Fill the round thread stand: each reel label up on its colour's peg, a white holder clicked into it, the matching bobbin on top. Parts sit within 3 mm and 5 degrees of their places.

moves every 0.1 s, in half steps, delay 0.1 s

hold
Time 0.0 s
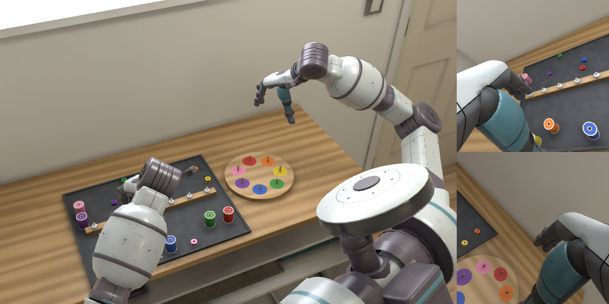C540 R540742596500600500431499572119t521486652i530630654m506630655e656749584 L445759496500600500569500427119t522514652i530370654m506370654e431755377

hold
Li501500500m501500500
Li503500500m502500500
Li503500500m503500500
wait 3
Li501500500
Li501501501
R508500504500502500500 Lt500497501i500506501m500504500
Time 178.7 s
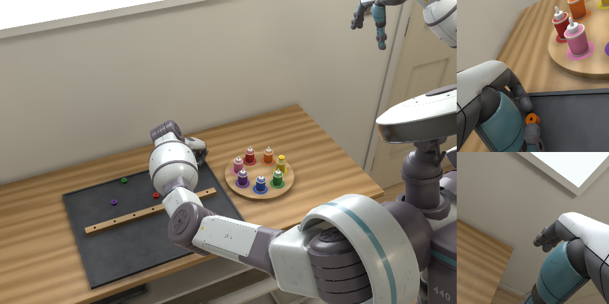C540 R610682612500600501465499593119t521486652i530630654m506630655e707693552 L472812601500600500445500417011t524464633i526419635m509446593e480750473

Lt500499500i500501500
Lt501495500i501505500
hold
Lt500497500i500505500
Lt500498500i500504500
Lt500502500i500501500
Lt500500499i500502499m500500498
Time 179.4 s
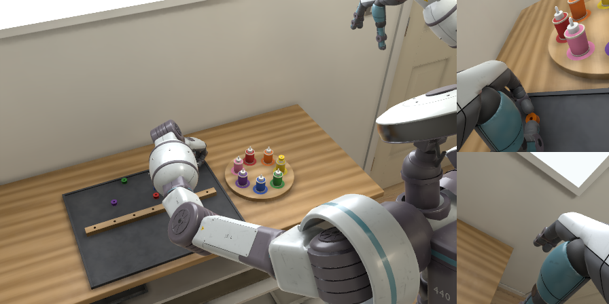C540 R610682612500600501465499593119t521486652i530630654m506630655e708693552 L472812601500600500445500417005t524460634i527425636m509446593e481750473

Lt500499498m500501496
Lt500496499i500503499
Lm500500496
Lm500500496
Li501503499m500500496
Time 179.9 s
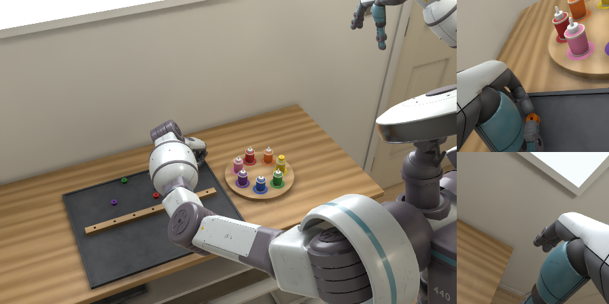C540 R610682612500600501465499593119t521486652i530630654m506630655e707693552 L472812601500600500445500417004t524460633i527425635m509446587e480750473

Lm500500496
L500498500m500500496
L500482500500502500500
L502460500500504500500i500504499m500499498
L512434504500504500500
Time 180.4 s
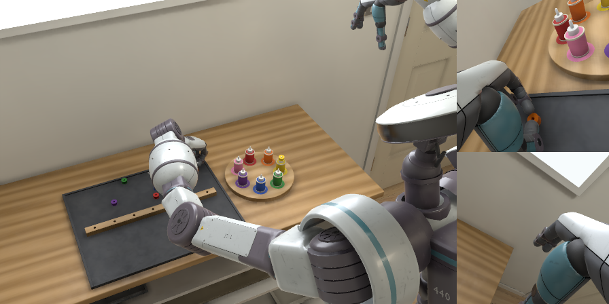C540 R610682613500600501465499593119t521486652i530630654m506630655e707693552 L473808601499600500444500417003t524460633i527426635m509446582e479749472

L528424504500504500500
L556428508500504500500i500502499m500500501
L578440512500504500500m500500502
L596454516500506498500m500500503
L600462516e514500516
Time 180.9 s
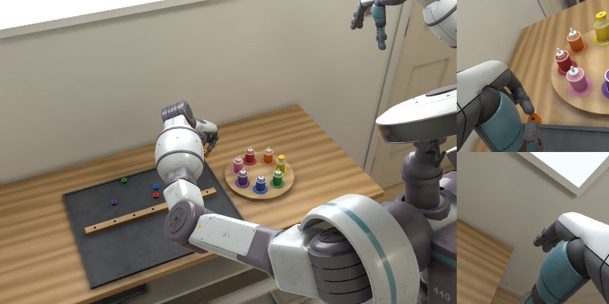C540 R610682612500600501465499593119t521486652i530630654m506630655e707693552 L488791603499600501441500420004t524460633i527426636m509445583e479747473

L604472516498504500500
L604476516500504500500
L606484516500506498500
L606490516500506498500
L608494518
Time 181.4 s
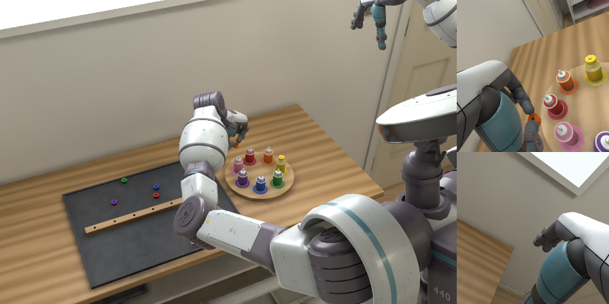C540 R610682612500600501465499593119t521486652i530630654m506630655e707693552 L515786607500600500437500422004t524460633i527426636m509445584e486749478

L606498516500504500500
L600504514500504500500
L588510512500506500500e534504522
L562516510
L536518506500504500500
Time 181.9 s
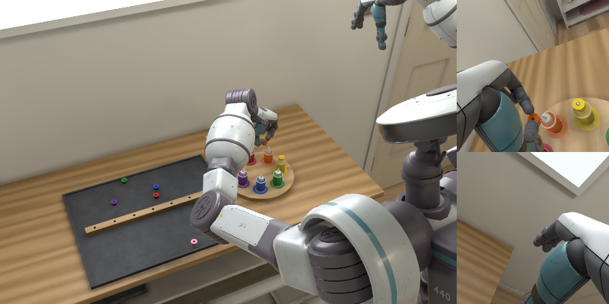C540 R610682612500600501465499594119t521486652i530630654m506630655e707693552 L538787610499600500434499425004t524460633i527426636m509445584e495750484

L516514502
hold
hold
hold
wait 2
L494502500498500488500
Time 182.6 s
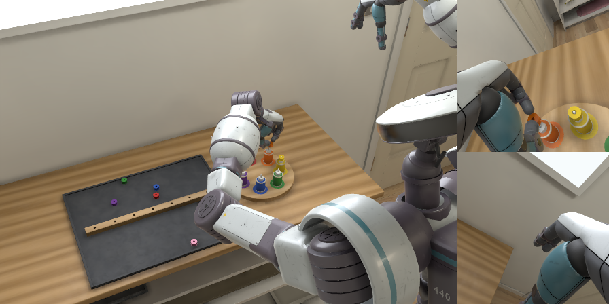C540 R610682612500600501465499593119t521486652i530630654m506630655e708693552 L540789611499600500434500425004t524460633i527426636m509445584e497751485

L490504500498500480500
L492508500498500484500
L498508502
L502506504
L502508502500500500500
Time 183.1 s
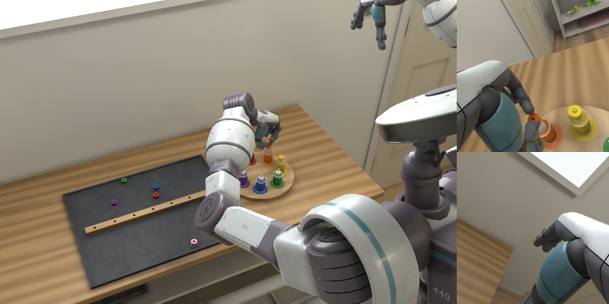C540 R610682612500600501465499593119t521486652i530630654m506630655e707693552 L539790611509600499434505425004t524460633i527426636m509445584e497752484

L500510500
L498512500
L498512500
L500512500
L500510500
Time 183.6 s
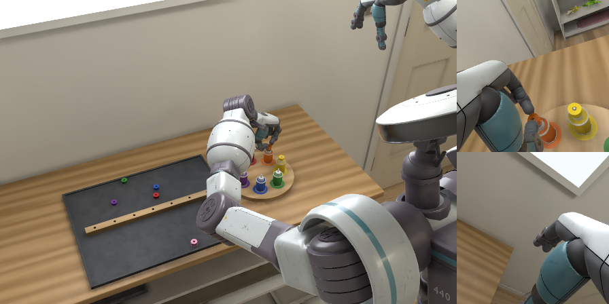C540 R610682612500600501465499593119t521486652i530630654m506630655e707693552 L539793611509600499434505425004t524460633i527426636m509445584e498753484

L500506500
hold
hold
L500502500
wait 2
L500502500
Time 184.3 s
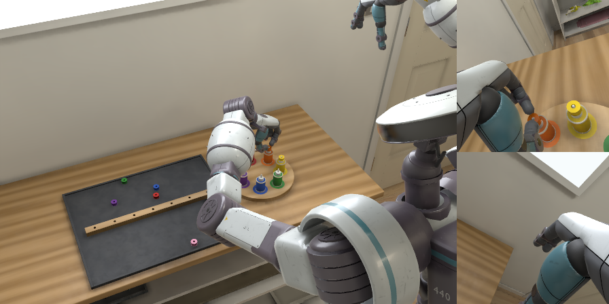C540 R610682612500600501465499593119t521486652i530630654m506630655e708693552 L539794611509600499434505425004t524460633i527426636m509445584e498753484

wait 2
Lt500499500i500501499
Lt500500501i500501500
L500502500t500501500i500499500
hold
Lt500502500i500498500
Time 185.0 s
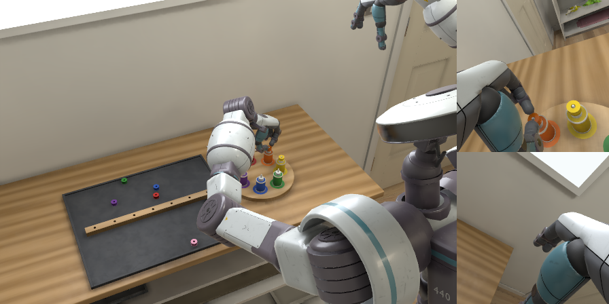C540 R610682612500600501465499593119t521486652i530630654m506630655e708693552 L539794611509600499434505425005t524460633i527425636m509445584e499754484

Lt500502500i500498500
Lt500505500i499494500
Lt500503500m500500504
Lm500500506
Lm500500506
L498488500500496500500m500500504
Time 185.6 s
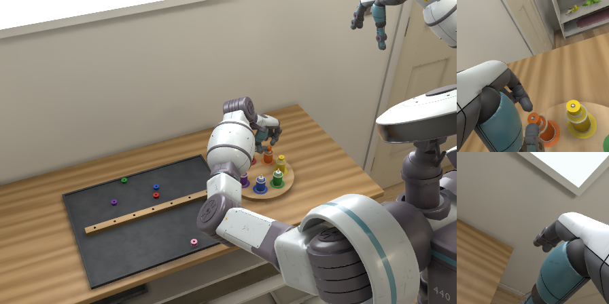C540 R610682612500600501465499593119t521486652i530630654m506630655e708693552 L539794611509600499434505425012t524464634i526419636m509445589e499754484

L496468498500490502500m500500503
L472458494500486502500
L436466486500484502500
L402482478498484502500
L386494476498484502500
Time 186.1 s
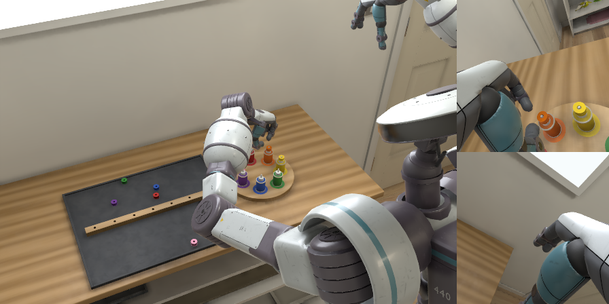C540 R611682612499600501465499593119t521486652i530630654m506630655e708693552 L531787609508600499442504419012t524465634i526419636m509446593e491753479

L382500476500484502500e446494458
L384504476500484502500
L384506474500484502500
L384510474500484502500
L382514474500482502500
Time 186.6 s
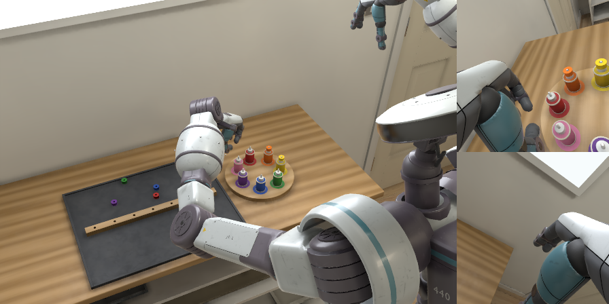C540 R610682612500600501465499593119t521486652i530630654m506630655e708693552 L501788603506600500454503411012t524465634i526419636m509446593e479752469

L384516476498482502500
L384516476498484502500
L386514476500484504500
L384514476500484504500e468486472
L386516476500484504500
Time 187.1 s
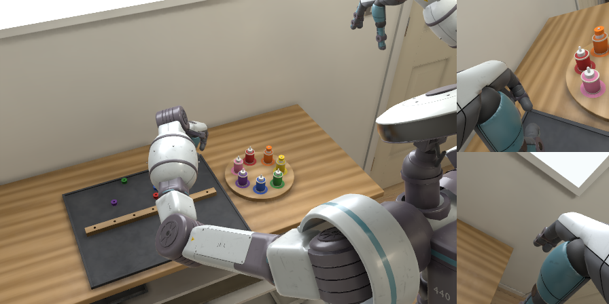C540 R610682613500600501465499593119t521486652i530630654m506630655e708693552 L471792597505600500468502405012t524465634i526419636m509446593e471750462

L384514476500484502500
L386516474500482502500
L384516476500482504500
L384516476500484504500
L386516476500484504500
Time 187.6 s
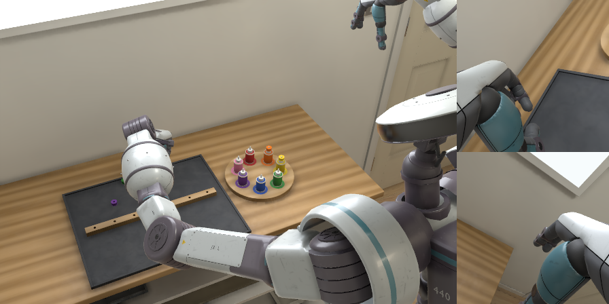C540 R610682612500600501465499593119t521486652i530630654m506630655e708693552 L441796591503600500482501402012t524465634i526419636m509446593e466746459

L384516476500484504500
L390520476500484504500
L398526478500482504500
L422534484500482504500
L456540492498484504500
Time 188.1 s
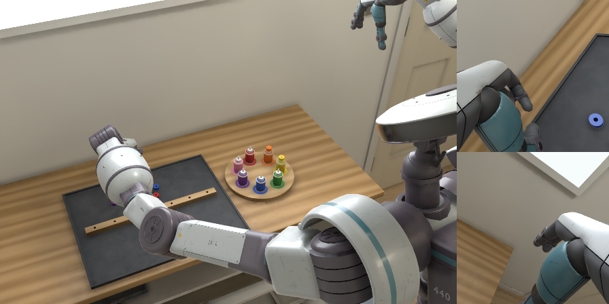C540 R610682612500600501465499593119t521486652i530630654m506630655e708693552 L413801585502600501497501400012t524465634i526419636m509446593e465739463

L484534498498488504500
L496518500
hold
L500498502
hold
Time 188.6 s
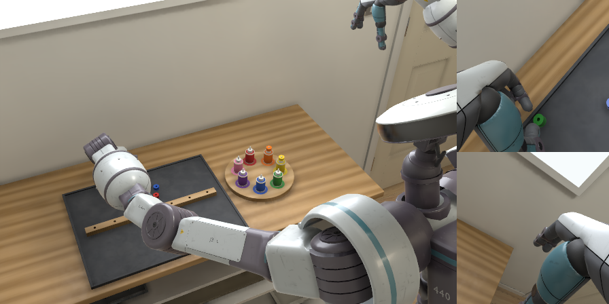C540 R610682612500600501465499593119t521486652i530630654m506630655e708693552 L409806584500600500503500400012t524465634i526419636m509446593e466740464

hold
L504512504
L508524506
L508526506
L504518504
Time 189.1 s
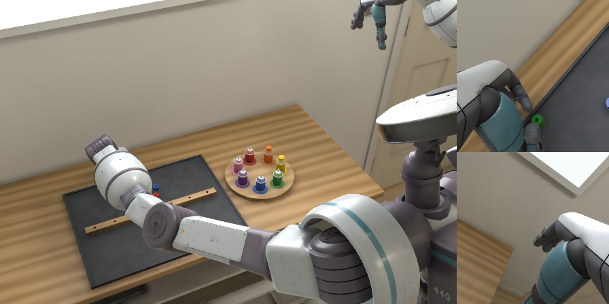C540 R610682612500600501465499594119t521486652i530630654m506630655e708693552 L410810585500600500503500400012t524465634i526419636m509446593e467740465

L500510502
L500508500
hold
hold
Lt500498500i500502500
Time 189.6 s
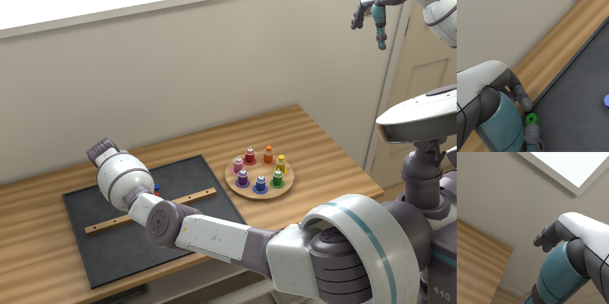C540 R610682612500600501465499593119t521486652i530630654m506630655e707693552 L410812585500600500503500400012t524465634i526419636m509446593e468740466

Lt501495500i501505500
Li501505500
Lt500497500i501506500
Li501505500
Lt500502499i500501499
Lt500499498i500502498m500500498
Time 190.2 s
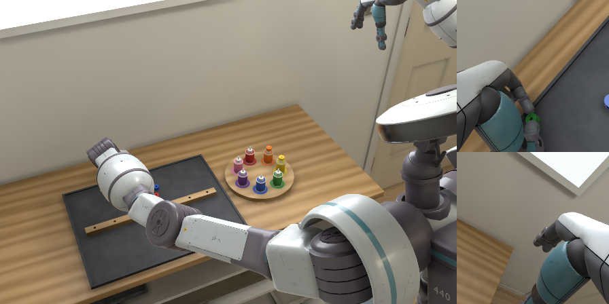C540 R610682612500600501465499593119t521486652i530630654m506630655e708693552 L410812585500600500503500400005t524461634i527426636m509446593e468740466

Lm500501496
Lt500497499i500504499
Li500503500m500500496
Lt500498500i500502500m500500496
hold
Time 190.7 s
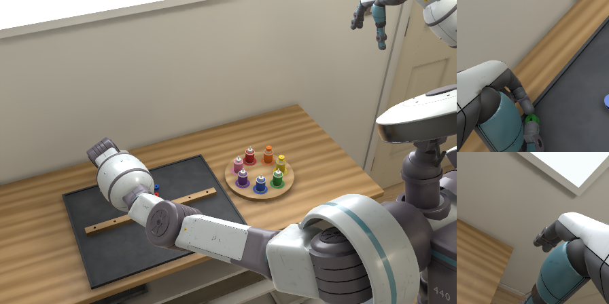C540 R610682612500600501465499593119t521486652i530630654m506630655e708693552 L410812585500600500503500400005t524461633i527427635m509446588e468740466

Lm500500498
L500498500
L500480500500502500500
L502458500500506500500e482490484
L518432498500508500500e474494468
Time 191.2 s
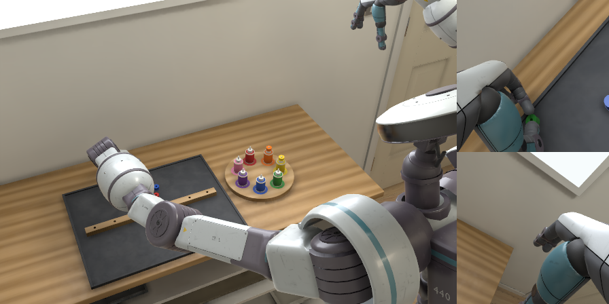C540 R610682613500600501465499593119t521486652i530630654m506630655e707693552 L410809585500600500503500400005t524461633i527427635m509446585e466740465

L542424498500510500500e472506456
L574438498500510500500e478524448
L598460496500508498500t501497499i501503499e486534448
L612478498500508498500
L614482498500510498500t501496499i501504499m500499498
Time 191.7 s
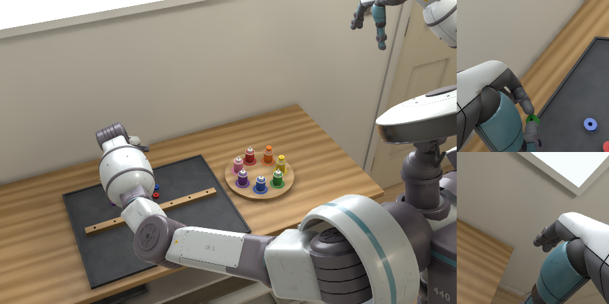C540 R610682612500600501465499593119t521486652i530630654m506630655e708693552 L426795585499600500495500400004t524461633i527427636m509446585e461745452

L618490498500510498500i500504498m500499497
L616490496500510498500t500495498
L616488496500508498500m500500498
L616486498498508498500
L616488498498510498500
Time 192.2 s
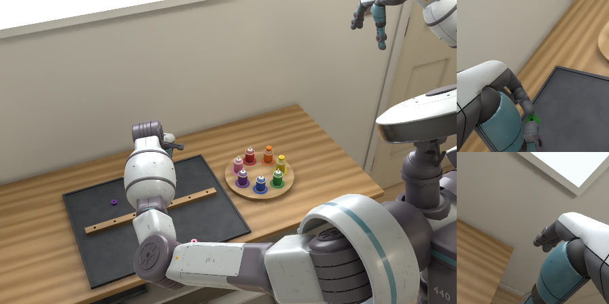C540 R610682612500600501465499593119t521486652i530630654m506630655e707693552 L455791583499600501487500401005t524461634i527427636m509445582e463753446

L616488498500510498500e510514500
L614490496500510498500
L614488496500508498500
L614488498498508498500
L614488498498508498500
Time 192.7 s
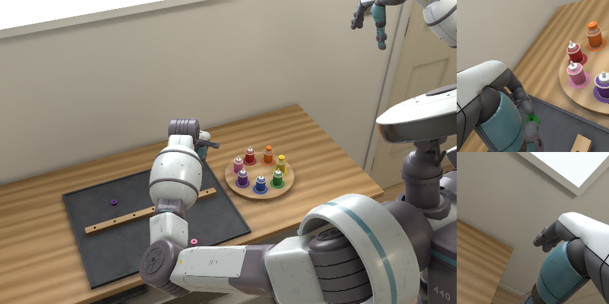C540 R610682612500600501465499593119t521486652i530630654m506630655e707693552 L485788582499600500479500402005t524461634i527427636m509445581e467757447

L616490498500510498500
L616494496500510498500
L614496498500510500500
L614498498500508500500
L616500496500508498500t501496498
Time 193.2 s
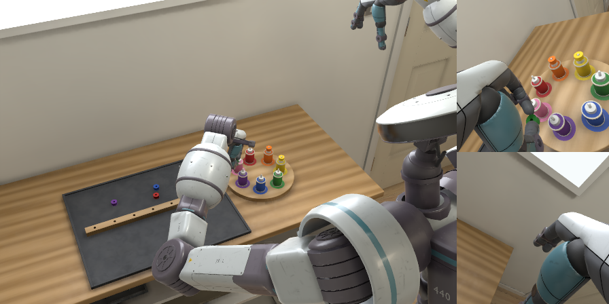C540 R610682612500600501465499593119t521486652i530630654m506630655e707693552 L514786581499600500471500404005t524461634i527427636m509445581e474762453

L614500496500510498500m500500501e532512530
L608504498498510500500
L596506498498510500500t500496499
L572514498500508498500t500497499i501503499m500500501
L544520498500508500500m500500502
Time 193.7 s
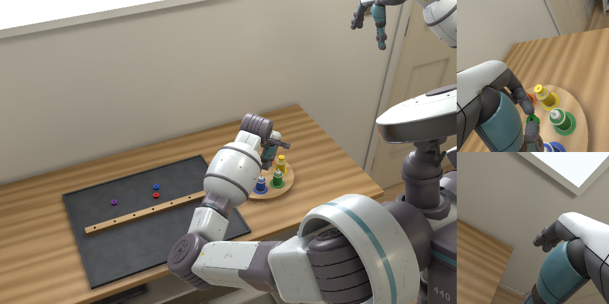C540 R610682612500600501465499594119t521486652i530630654m506630655e707693552 L541787580499600500464500407005t524461634i527427636m509445582e483765459

L518516498
Lm500500502
L500500500
hold
hold
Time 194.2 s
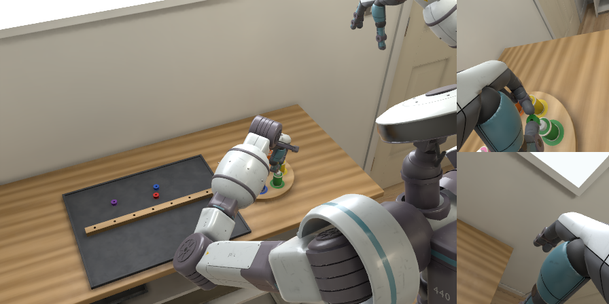C540 R610682612500600501465499593119t521486652i530630654m506630655e707693552 L545789580499600500461499408005t524461634i527427636m509445585e484766460

hold
hold
L500498500
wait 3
L502500500502500496500
L502502500504500494500
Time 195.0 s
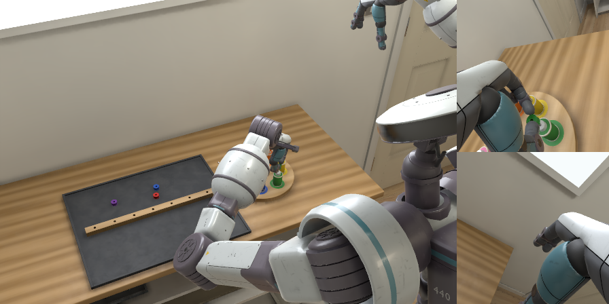C540 R610682612500600501465499593119t521486652i530630654m506630655e708693552 L545789580499600500461500408005t524461634i527427636m509445585e484766459

L500506500504500494500
L500508502
L500508502
L500508504
L500510502
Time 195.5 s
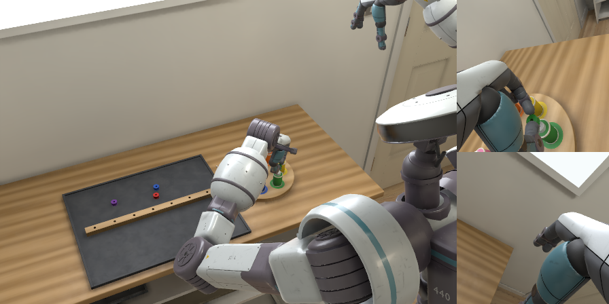C540 R610682612500600501465499593119t521486652i530630654m506630655e708693552 L546790581503600502461503408005t524461634i527427636m509445585e484768458

L500512500
L500512498
L500512498
L500510500
L500508500
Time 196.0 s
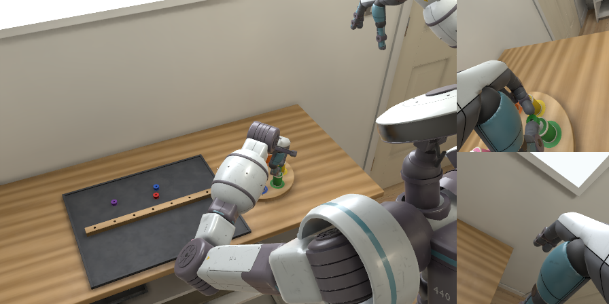C540 R610682612500600501465499593119t521486652i530630654m506630655e708693552 L546793581503600502461503408005t524461634i527427636m509445585e485769457

hold
hold
hold
Lt500498499i500501499
Lt500501500i500501500
Li500499500
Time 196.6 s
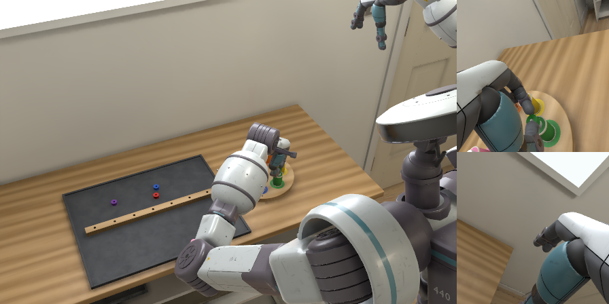C540 R610682612500600501465499593119t521486652i530630654m506630655e708693552 L546794581503600502461503408005t524461634i527427636m509445585e485769457

hold
Lt500502500i500496500m500500501
Lt500505500i499493500m500500504
Lt500504500m500501506
Lt500501500m500500505
